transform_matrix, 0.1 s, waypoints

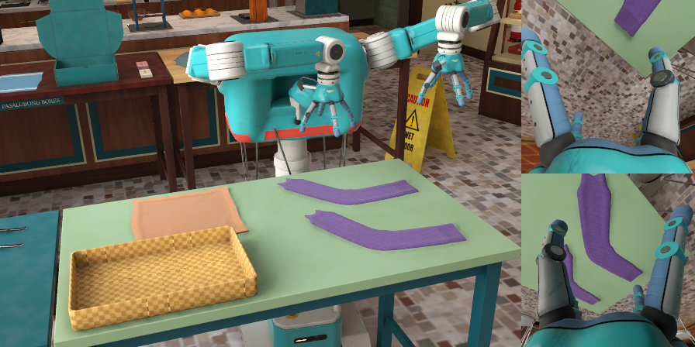R 287 44 950, 0 0 -100, 0 100 0, 126, tips 0 -73 123, 92 0 112, 0 72 123, -92 0 112. L 326 367 1016, 0 0 -100, 0 -100 0, 126, tips 0 73 123, 95 0 109, 0 -73 123, -95 0 109. Base. Camera 1787 -372 1487, -91 13 -40, 16 99 -4
right matrix: -1.000 -0.001 -0.002 0.287 -0.001 1.000 0.000 0.044 0.002 0.000 -1.000 0.950; gripper: 0.126; thumb: 0.000 -0.073 0.123; index: 0.092 0.000 0.112; middle: 0.000 0.072 0.123; ring: -0.092 0.000 0.112
left matrix: 1.000 0.001 -0.002 0.326 0.001 -1.000 0.000 0.367 -0.002 0.000 -1.000 1.016; gripper: 0.126; thumb: 0.000 0.073 0.123; index: 0.095 0.000 0.109; middle: 0.000 -0.073 0.123; ring: -0.095 0.000 0.109
base: 0.000 0.000 0.000

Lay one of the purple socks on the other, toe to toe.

right matrix: -1.000 -0.001 -0.001 0.290 -0.001 1.000 0.000 0.043 0.001 0.000 -1.000 0.949; gripper: 0.123; thumb: 0.000 -0.066 0.123; index: 0.096 0.000 0.109; middle: 0.000 0.066 0.123; ring: -0.096 0.000 0.109
left matrix: 1.000 0.001 -0.001 0.331 0.001 -1.000 0.000 0.365 -0.001 0.000 -1.000 1.014; gripper: 0.122; thumb: 0.000 0.066 0.123; index: 0.096 0.000 0.109; middle: 0.000 -0.066 0.123; ring: -0.096 0.000 0.109
base: 0.001 0.000 0.001
